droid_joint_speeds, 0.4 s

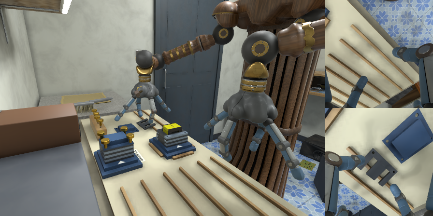R joints 41 66 -88 106 68 -98 147, 642 -125 65, 0 1 -100, 11 -99 -1, 88, tips 0 -54 179, 146 0 157, 0 54 179, -140 0 163. L joints 73 94 -105 125 85 -74 55, 533 369 115, 0 0 -100, -100 -6 0, 88, tips 0 54 179, 146 0 158, 0 -54 179, -146 0 157. Torso joints 370. Camera 951 688 391, -42 -85 -31, -90 44 2

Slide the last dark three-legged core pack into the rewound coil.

[0.01, -0.05, -0.06, -0.04, -0.07, 0.06, -0.03, 0.55, 0.000, 0.000, 0.000, 0.000, 0.000, 0.000, 0.000, 0.000, 0.000, 0.000, 0.000, 0.000, 0.00, -0.01, -0.01, 0.00, -0.01, 0.01, 0.00, 0.55, 0.000, 0.000, 0.000, 0.000, 0.000, 0.000, 0.000, 0.000, 0.000, 0.000, 0.000, 0.000, 0.007]
